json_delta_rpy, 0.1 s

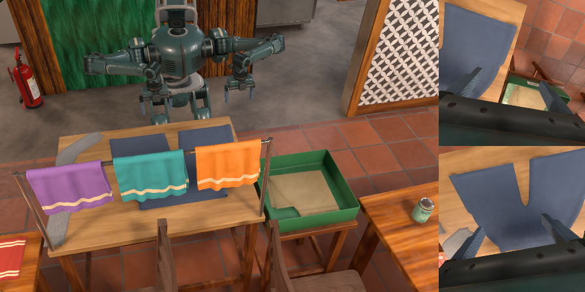R 444 -184 1076, 0 0 -100, 0 100 0, 110. L 435 206 1059, 0 0 -100, 0 100 0, 110. Base. Camera 1911 -313 2242, -69 20 -69, 26 96 1

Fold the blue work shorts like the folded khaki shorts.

{"base": {"forward": 2.2, "left": 2.0, "turn_left": 0.1}}
